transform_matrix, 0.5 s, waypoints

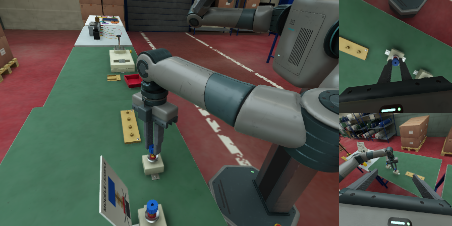R 467 -23 466, 47 71 -53, 66 -68 -33, 128. L 650 317 88, 0 0 -100, -74 67 0, 25. Camera 632 749 496, -5 -84 -54, -100 1 6
right matrix: 0.589 0.658 0.469 0.467 0.194 -0.679 0.708 -0.023 0.784 -0.327 -0.528 0.466; gripper: 0.128
left matrix: -0.670 -0.743 0.005 0.650 -0.743 0.670 0.004 0.317 -0.006 -0.001 -1.000 0.088; gripper: 0.025

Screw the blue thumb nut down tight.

right matrix: 0.588 0.658 0.469 0.467 0.193 -0.678 0.709 -0.024 0.785 -0.326 -0.526 0.466
left matrix: -0.925 0.380 -0.001 0.649 0.380 0.925 0.004 0.317 0.002 0.003 -1.000 0.088; gripper: 0.020
